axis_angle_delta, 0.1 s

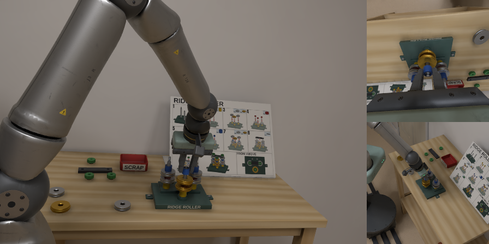R 529 -36 957, 26 27 -93, -72 69 0, 21. Base. Camera -213 -494 1319, 81 53 -25, 57 -81 12

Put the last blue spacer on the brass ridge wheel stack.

position: 0.0 0.0 -1.1; rotation: -0.60 -0.51 -0.61 0.1; gripper: 1.0
base: 0.0 0.0 0.0
